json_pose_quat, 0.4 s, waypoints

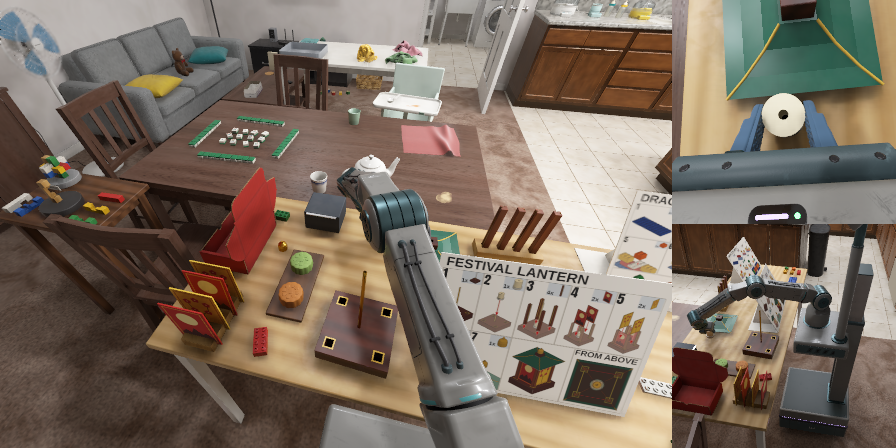R 689 151 42, 3 -58 -82, -100 -4 0, 41. Base. Camera 4 169 725, 70 16 -69, 23 -97 0
{"arm": {"position": [0.689, 0.151, 0.042], "rotation": [0.209, 0.689, -0.659, 0.219], "gripper": 0.041}, "base": [0.000, 0.000, 0.000]}

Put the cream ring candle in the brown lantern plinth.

{"arm": {"position": [0.689, 0.151, 0.062], "rotation": [0.211, 0.690, -0.658, 0.217], "gripper": 0.001}}
